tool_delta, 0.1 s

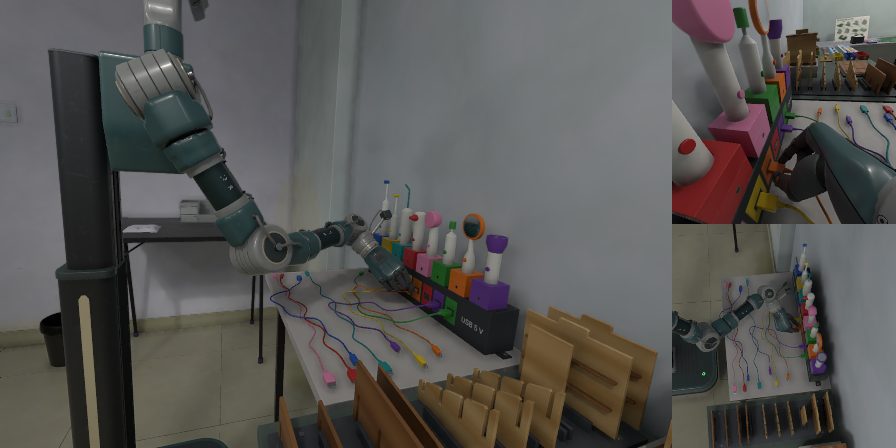R 216 302 818, 64 75 16, 26 -1 -97, 3, tips 15 34 124, 16 59 126, 7 45 63, -10 43 56, -22 41 51. Base. Camera 355, 1 17 99, 100 -6 0

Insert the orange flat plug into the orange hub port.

R507497505499500502497t504527489i506470485m500500500r500500500l501500501 B500500500
